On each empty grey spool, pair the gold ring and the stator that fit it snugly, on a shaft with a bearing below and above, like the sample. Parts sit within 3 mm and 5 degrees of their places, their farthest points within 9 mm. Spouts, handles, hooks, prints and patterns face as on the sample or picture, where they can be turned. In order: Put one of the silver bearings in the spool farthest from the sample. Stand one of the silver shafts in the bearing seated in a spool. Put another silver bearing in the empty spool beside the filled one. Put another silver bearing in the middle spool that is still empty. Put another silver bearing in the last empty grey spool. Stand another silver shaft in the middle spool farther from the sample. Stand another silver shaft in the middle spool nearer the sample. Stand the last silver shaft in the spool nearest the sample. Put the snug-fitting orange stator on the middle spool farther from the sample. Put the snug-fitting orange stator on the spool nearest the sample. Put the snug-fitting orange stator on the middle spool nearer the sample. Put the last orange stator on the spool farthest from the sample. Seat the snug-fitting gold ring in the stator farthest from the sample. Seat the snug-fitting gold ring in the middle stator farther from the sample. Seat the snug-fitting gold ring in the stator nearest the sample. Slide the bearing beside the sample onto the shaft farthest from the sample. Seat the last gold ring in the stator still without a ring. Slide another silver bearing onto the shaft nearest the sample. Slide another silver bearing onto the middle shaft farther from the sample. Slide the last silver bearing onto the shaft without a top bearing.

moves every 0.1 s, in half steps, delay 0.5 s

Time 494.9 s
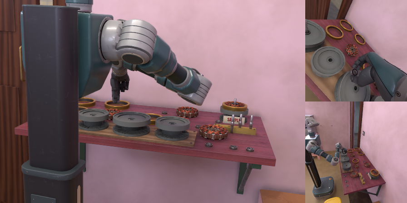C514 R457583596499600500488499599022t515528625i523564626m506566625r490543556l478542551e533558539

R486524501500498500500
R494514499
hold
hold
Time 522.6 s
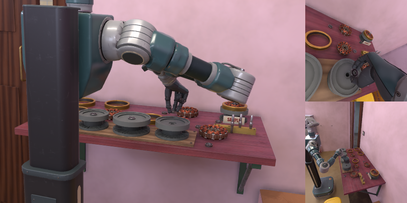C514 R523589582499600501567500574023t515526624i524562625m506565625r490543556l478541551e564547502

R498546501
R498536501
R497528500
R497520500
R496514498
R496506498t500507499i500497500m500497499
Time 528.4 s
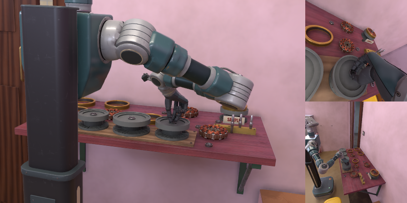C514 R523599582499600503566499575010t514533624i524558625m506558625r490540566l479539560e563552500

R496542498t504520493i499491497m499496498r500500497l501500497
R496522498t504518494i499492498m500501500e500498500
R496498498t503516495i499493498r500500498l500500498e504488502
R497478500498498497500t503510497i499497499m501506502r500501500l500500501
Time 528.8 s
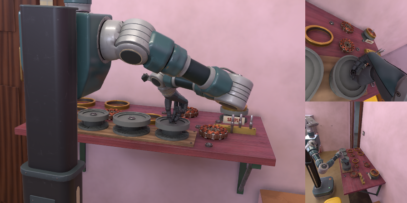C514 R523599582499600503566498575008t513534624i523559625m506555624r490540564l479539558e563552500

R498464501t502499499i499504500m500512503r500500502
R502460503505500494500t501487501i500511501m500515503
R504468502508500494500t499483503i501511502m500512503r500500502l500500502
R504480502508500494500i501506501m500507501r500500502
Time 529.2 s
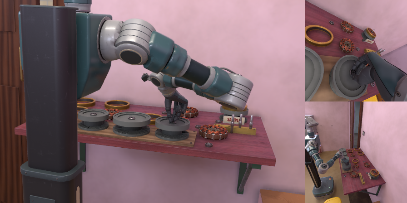C514 R523599582499600502566500575005t513534624i524559625m506551621r490540561l479539555e563551501

R501490502r500500502l500500502
Rt500499500r500500502l500500502
R497498500502500499500r500500502
hold
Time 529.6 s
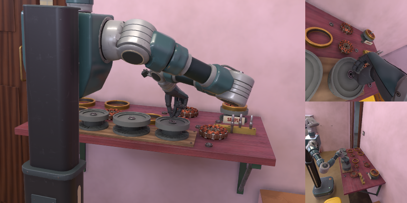C514 R524593583502600503566497575017t515532623i523564625m506564625r490540563l479539556e564549501

hold
hold
R503520508507500492500
R508538514515500486500
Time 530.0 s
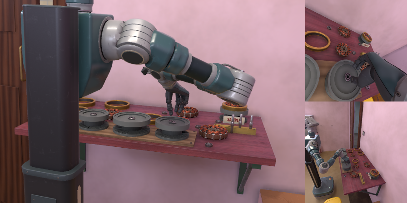C514 R525591583504600505566494575028t515525624i524568626m506569625r490540565l479539559e564548501

R504542512513500488500
R501532504
R497520500
R498512497
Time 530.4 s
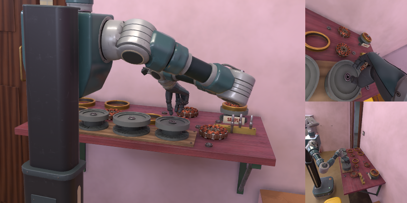C514 R525591583504600506566492575028t515526624i524568626m506569625r490540566l479539559e564549501

R502510496
R505510496t500498501
R506510495t500497501
R505510494
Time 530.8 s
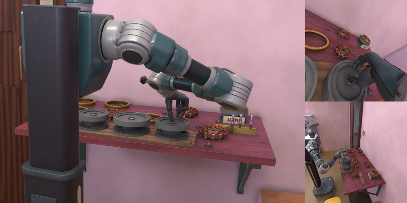C514 R526598586511599513565483574027t515526624i524568626m506569625r490540566l479539559e562552500

R505510494
R505512494t497497501
R505516494
R504524495t495497501
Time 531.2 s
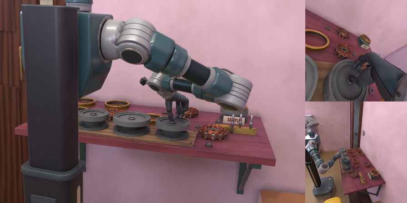C514 R526599586510599514565483574026t516527624i524568626m506569625r490540566l479539559e563552500

R502530496t494496500
R502534496
R503534498t493494501
hold
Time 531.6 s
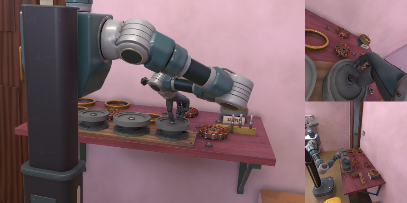C514 R527599585510599514565483574027t518527624i524568626m506569625r490540566l479539559e563552499

Rt493493502
Rt493492502
hold
R505528496t492491501
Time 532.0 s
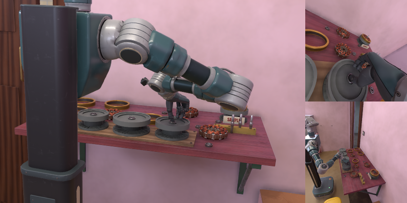C514 R526599585509599514565483574025t517528623i524568626m506569625r490540566l479539559e563552499

R502522496t492490501
R502516496
R499512496t491490501
R498506494t491490501e501496504
R496500495498500497500t491490501
R498496497492500503500
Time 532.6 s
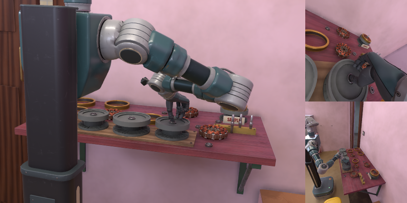C514 R526599585509599514565483574026t516528624i524568626m506569625r490540566l479539559e563552499

R499492496486500511500t492490501
R499490496481498514500
R499490496481498514500
Rt501500500
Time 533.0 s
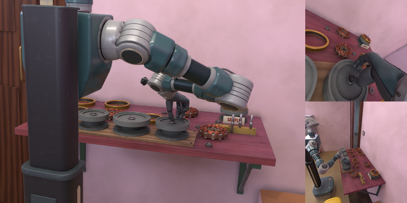C514 R527599586510599514566483574027t515526624i524568626m506569625r490540566l479539559e563552500

R498496501495500504500t506507499
Rt507508499
hold
R495500496
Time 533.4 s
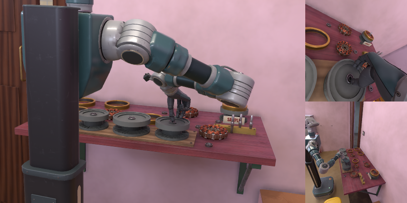C514 R527597585501600502566498575036t508517625i524568626m506569625r490540566l479539559e564549501

R484500485
R475500474
R479500478
R490498490
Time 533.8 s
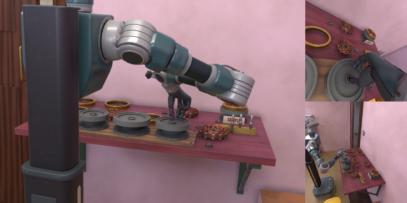C514 R526597585499600500566501575029t514524625i524568626m506569625r490540566l479539559e564549501

hold
Rt500502500i500496500m500497500
Rt500508500i500493500m500492500
Rt500510500m500493500
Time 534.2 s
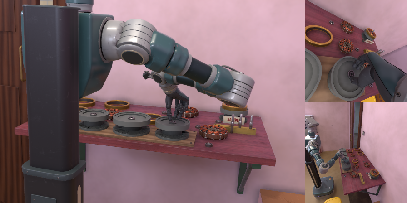C514 R523597582499600500566500575028t515525624i524568626m506569625r490540566l479539559e564550501

Rt500505500i500494500m500495500
Rt500504500m500496500
Rt501506498i499495498m500496499r500500499
Rt500502500i500499499m500498500r499500500
hold
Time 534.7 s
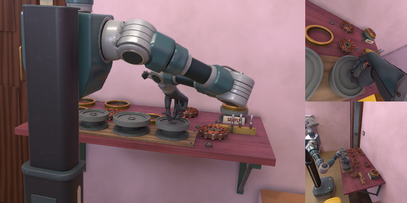C514 R523597581499600500566501575019t515529625i524563626m506564625r490540566l479539559e563550501

hold
hold
hold
hold
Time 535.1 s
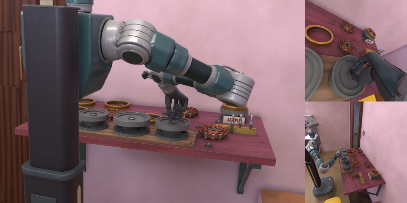C514 R523597581499600500566501575007t516536624i524557625m506559625r490540566l479539559e563550501

hold
R497504500
R497508500
R496510498
R498508497
R499512498
R499520498
R498528497i500501501
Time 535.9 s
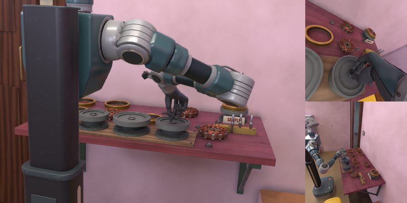C514 R523597582499600500566501575008t515535625i524558625m506559625r490540566l478539559e563550501

R498534497
R498536497i500502502
Rt501502500i500503502
Rt501503499i500504502
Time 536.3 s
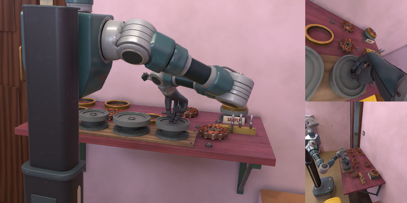C514 R523599582499600501566500575009t515534625i524557624m506559625r490540566l478539559e563551500

Rt502504499i501505502
R498538494i501506502
R498544494494500499500t503505499
R498550494i502507502
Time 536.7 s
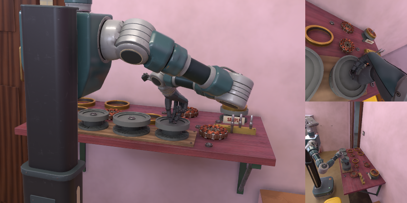C514 R523599582499600503566499575009t514533625i523556625m506559625r490540566l478539559e563551500

Rt503506499i502508502
hold
Rt503506499i502508502
Rt504507499i502509503
R498546497t502506499i501504501m500498499
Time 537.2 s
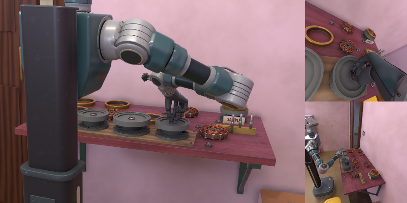C514 R523599582499600503566498575010t514533624i523555625m506559625r490540566l478539559e563551500

R498524497t502509498i500500501m500496499r500501498l501500499
R498500497t502510497i500499500m500496498r501500498l501500498e504490502
R499478498t502505498i500501500m500501499
R500460500500500497500t501497500i500507501m500508501r500500501l500500501
R501456502505500496500t500489501i500511501m500513502
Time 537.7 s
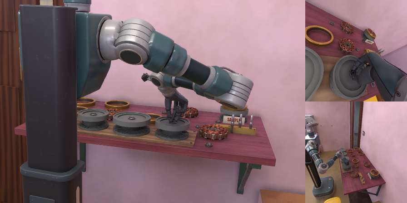C514 R523599582499600503566498575009t514533624i523557624m506559625r490540566l478539559e563551500

R500468500505500496500t500488502i500510501
R500486500r500500501l500500501
R498496501500500497500t500497500
hold
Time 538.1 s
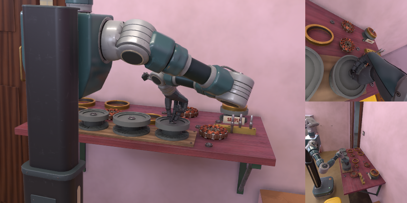C514 R523596582499600500566500575003t515538623i523557624m506556623r490540564l479539557e564549501

hold
hold
hold
R498504501500514500500t500495500i500505500m500505500
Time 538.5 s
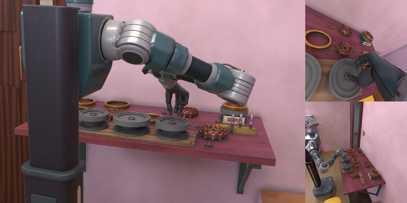C514 R524591583501600503566497575027t515526625i523568626m506568625r490540566l479539559e564548501

R500508503501528502500t500493500i500507500m500507500
R496510505500534503500
R495510504498534501500t500496500
R497510502498534501500
R498510504498534501500
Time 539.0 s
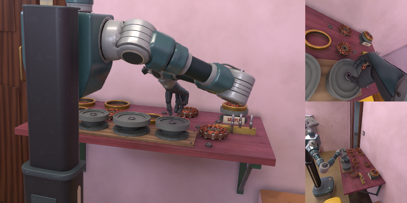C514 R524591583502600503566497575028t515526624i523569626m506568625r490540566l479539560e563549502

R500510503498534501500e480514527
R498510504498534501500e480512527
R498510504498534501500
R498510504498532501500
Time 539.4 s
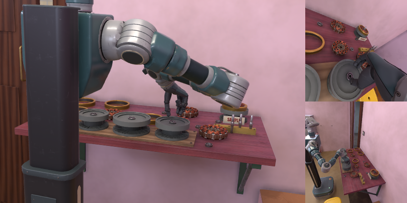C514 R524593584501600502582498557041t515519624i523575626m506575626r490540566l479539560e559553508

R497514502500522500500
R497520500e495504504
R498518497
R499512498
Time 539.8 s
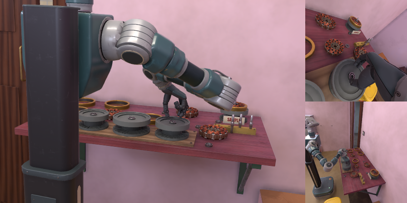C514 R524595585500600501594500535042t515518624i523575626m506575626r490540566l479539560e555557514

R500506497
R503502498
R506500495
R506500495
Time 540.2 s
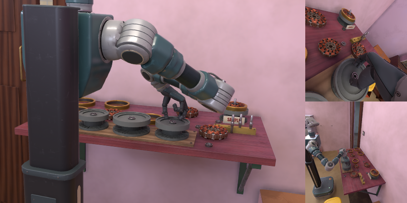C514 R524599585499600501597500523042t515518624i523575626m506575626r490540566l479539560e553558516

R508502497
R508502497
hold
Rt498504500m500501500
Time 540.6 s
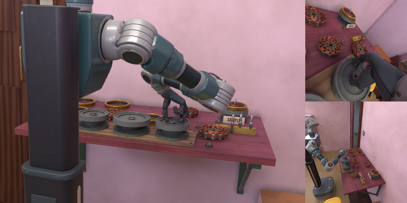C514 R525600585499600501597500523042t515518624i523575626m506575626r490540566l479539560e553558515

Rt498505500
Rt498506500
Ri501502500
Rt497507499m501501500
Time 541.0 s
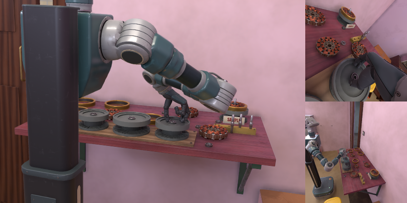C514 R526600585499600501597501523044t516515624i523574625m506575625r490540566l479539560e554558514

Rt497508499
hold
R499500498t496509499i500502500m500501500
R493498500
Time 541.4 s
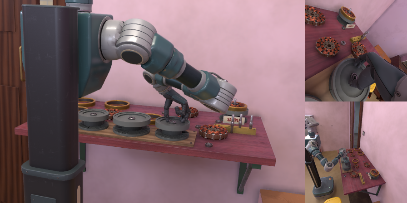C514 R526600585499600501597501523045t516515625i523574625m506575625r490540566l479539560e554558514

R491494502i500502500
R497490500t497508498m499499500
R500488497i500499500
R503492498
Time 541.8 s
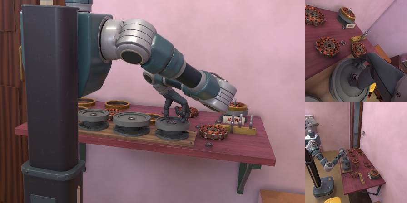C514 R526600585499600501597501523045t516515625i524575625m507576625r490540566l479539560e554558514

R505500496t499505499
R508506497t499504500
R508510497
R509512496
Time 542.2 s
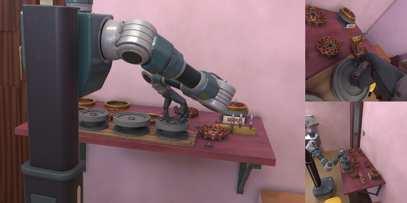C514 R525599585499600501597501523042t514520624i524577625m506576625r490540566l479539560e553558515

R508512494
R510512493
R511514494
hold
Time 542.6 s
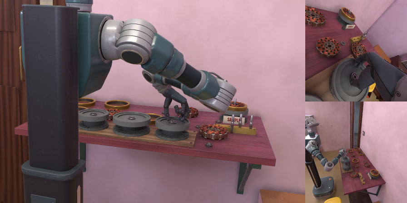C514 R526599585499600501597501523041t515519624i524575625m506575625r490540566l479539560e554558514

Rt496509499i500504501
Rm501502501
Rt495510499i500505501
Rt495511499i501506501
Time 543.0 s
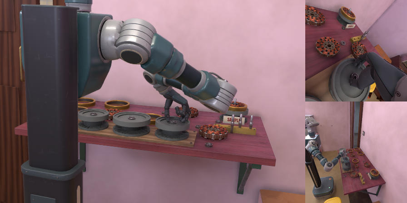C514 R527600585499600502597501523043t517516625i524573625m506575625r490540566l479539560e554558513

Ri501507501
R504508495t495512498i501508501
R496502498t494512498m500503501
R493494500t494513498i501508501
R496488501
R494482492t498502500i500496500m500495500
R484478479t501499500i500494499e510482503
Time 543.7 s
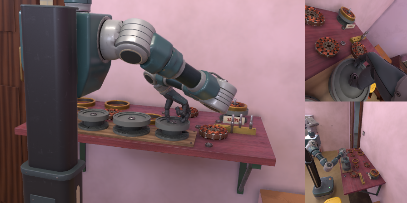C514 R527600585499600502597501523043t517516625i524573625m507575625r490540566l479539560e554558513

R479482476t501497500i500493499m500494499e515470506
R484488485i500494499m500494499
Rt501507499i500497500m500497499r500500499l500500499
Rt500501500i500499500m500499500r499500500l501500500
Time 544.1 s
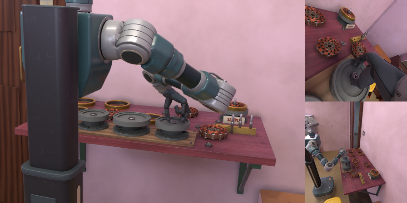C514 R526598585499600501597501523041t514521624i524578626m507576626r490540566l479539560e554558514

R497500500t500504500i500498500m500499500r500500501
Rt500503500r500500501
Rt500502500i500501500m499500500
Rt501512498i499495499m499494499r500500498l500500499
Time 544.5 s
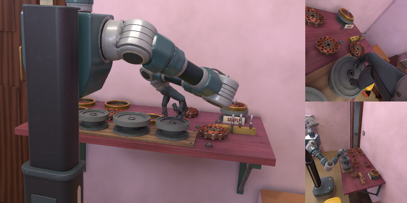C514 R523596582499600501597500523034t515520624i524569625m507569625r490540566l478539559e555554515

Rt500502500i500500501m500499500r500500499l499500500
R496502498t501508498i499496499m500496499r500500499l500500499
Rt500497501i500501500m501500501r500500501l500500501
Rt500501501i500495500m500497501
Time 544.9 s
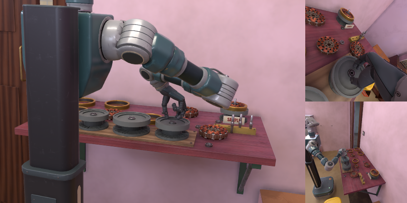C514 R523596582499600501597500523028t515525624i524568625m506568625r490540567l479539560e555554515

R499500498i501498501m500497501
Rt500503500i500497500m500495500
Rt500504500i500495500m500496500
Ri500496500m500497500
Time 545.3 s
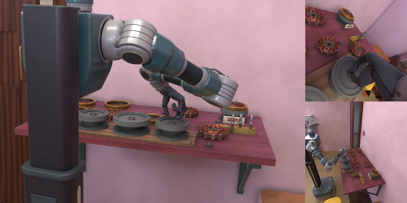C514 R523597582499600501597501523019t516531623i523565625m506564624r490540566l479539559e555555515

Rt499503500
Rt500509498i499496499m500494498r500500498l501500499
Rt499500500i500499500m500499500r500500499
Rt500504499i500497499m500498499
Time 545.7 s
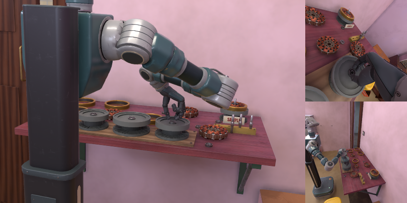C514 R523597582499600501597501523014t516532624i524562625m506560625r490540566l478539560e555555515

Rt500497501i501502500m500503501r500500501
Rl500500501
Ri500502501
hold
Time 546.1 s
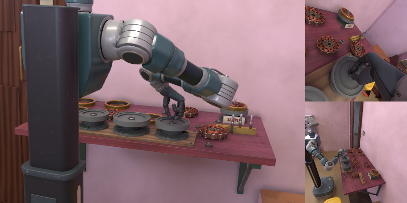C514 R523597582499600501597501523003t515538623i523557625m506556624r490540565l479539559e555555515

R497500500
R497504500
R496508498
R498508497
R498510497
R499514498
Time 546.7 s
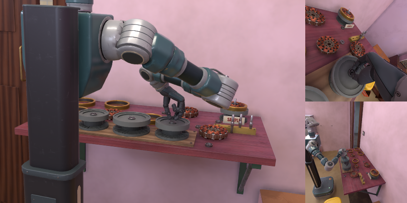C514 R523597582499600501597500523008t515536624i524559626m506559625r490540566l479539560e555555515

R497520500
R497528500
R496530498
R495530496
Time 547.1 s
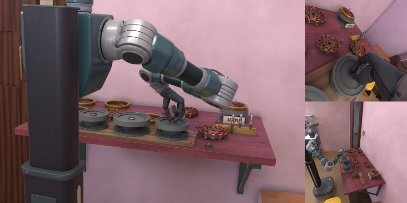C514 R523599582499600501597501523008t515536624i524559626m506558625r490540566l479539560e555555515

Ri501503501m500503502
Rt501502500i501504501
Rt501503500i501504502m501504502
R495522496i501505502
